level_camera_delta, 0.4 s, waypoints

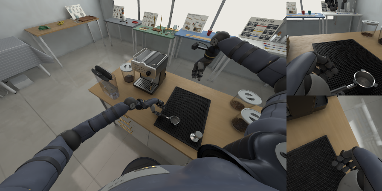R 347 409 483, -5 87 -50, 8 50 86, 60, tips 15 10 125, 21 84 125, 4 84 125, -13 85 122, -28 88 109. L 117 552 316, 62 73 -29, -57 17 -81, 40, tips 15 -19 124, 21 -74 125, 4 -74 125, -12 -75 122, -27 -77 109. Base. Head -15 51. Camera 649, 0 78 63, 100 0 0

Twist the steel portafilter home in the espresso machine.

R500500500501501499499t500498500i500500500m500499500r500500500l500500500 L510510511501498500499t500500500i500501500r500500500l500500500 B500500500 E501500
